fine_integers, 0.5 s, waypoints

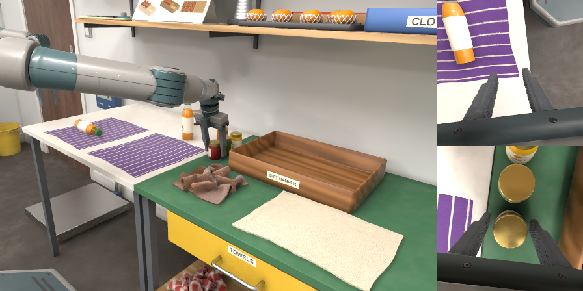R 759 -391 31, 21 0 -98, 1 -100 0, 72. L 455 334 147, 0 -1 -100, -100 2 0, 45. Base. Camera -195 -1180 529, 72 59 -36, 64 -77 3
75931,-39059,3070,31233,82,3315,7205,45536,33447,14746,21965,-22417,119,4471,0,0,0

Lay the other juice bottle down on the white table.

75253,-39117,6880,31232,82,3304,7197,45537,33459,14741,21964,-22416,113,4471,-6,-3,-4
